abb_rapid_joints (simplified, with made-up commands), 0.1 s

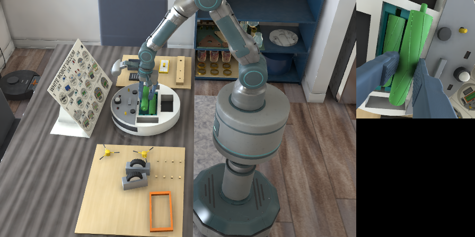R joints 5 28 119 4 27 81, 511 -32 870, 14 2 -99, 99 2 14, 28. Torso joints 129. Base. Camera 338 1475 2103, 0 -74 -67, -100 -2 2
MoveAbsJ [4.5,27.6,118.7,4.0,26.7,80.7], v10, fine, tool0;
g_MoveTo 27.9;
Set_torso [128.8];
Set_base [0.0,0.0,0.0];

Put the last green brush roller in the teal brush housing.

MoveAbsJ [5.2,28.8,118.2,3.2,25.7,80.7], v100, fine, tool0;
g_MoveTo 17.7;
